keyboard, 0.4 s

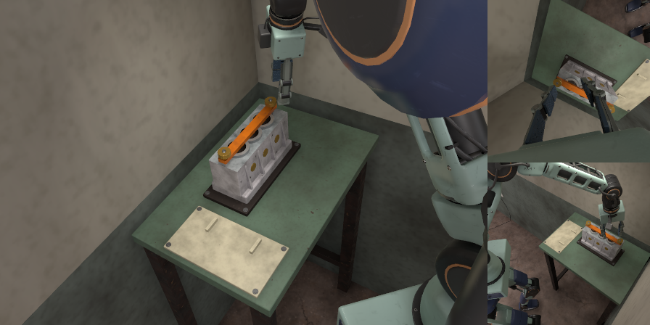R 22 598 826, -8 98 20, 13 21 -97, 60. Base. Camera 1643, -7 71 70, 99 10 0

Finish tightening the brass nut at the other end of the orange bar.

> d20 r15 s48 i7 j4
